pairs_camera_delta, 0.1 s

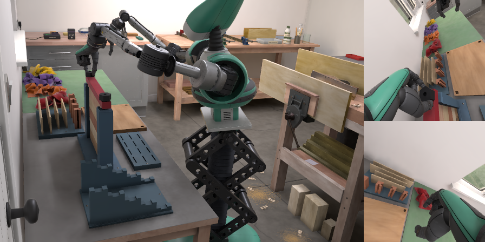R -413 -362 1975, -6 94 33, -99 -3 -11, 31, tips 15 15 124, 15 78 125, 7 43 74, -10 40 66, -22 39 59. L -399 -214 1621, -5 94 35, 74 27 -62, 18, tips 17 -24 124, 14 -69 125, 6 -44 63, -10 -42 56, -22 -41 52. Base. Camera 737, 6 -93 -36

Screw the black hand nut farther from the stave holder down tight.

R: position x=+0 y=+0 z=+0 grip=+1 thumb thumb_x=+0 thumb_y=-1 thumb_z=+0 index index_x=+0 index_y=+0 index_z=+0 middle middle_x=+0 middle_y=+0 middle_z=+0 ring ring_x=+0 ring_y=+0 ring_z=+0 little little_x=+0 little_y=+0 little_z=+0 | L: position x=-1 y=-1 z=+1 rotation rx=-1.1 ry=+25.5 rz=+9.6 grip=-15 thumb thumb_x=+3 thumb_y=-40 thumb_z=-17 index index_x=+8 index_y=+39 index_z=-18 middle middle_x=+0 middle_y=+0 middle_z=+0 ring ring_x=+0 ring_y=+0 ring_z=+0 little little_x=+0 little_y=+0 little_z=+0 | base forward=+0 left=+0 turn_left=+0.0
